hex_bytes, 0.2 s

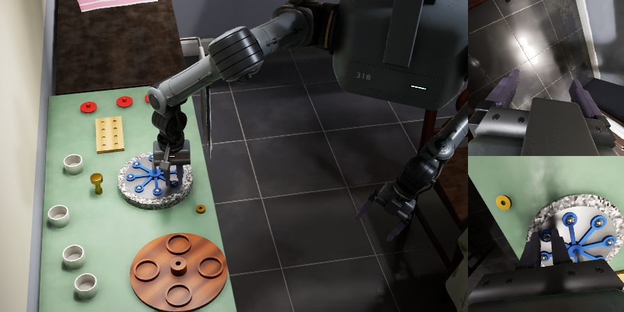R -160 1275 1292, 0 100 0, -100 0 -7, 22. L 396 1404 1242, -45 89 -12, -82 -35 46, 94. Base. Camera 2193, 0 68 74, 100 0 0

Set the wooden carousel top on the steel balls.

9D17F97C1800800800612800800800800800800000800800800
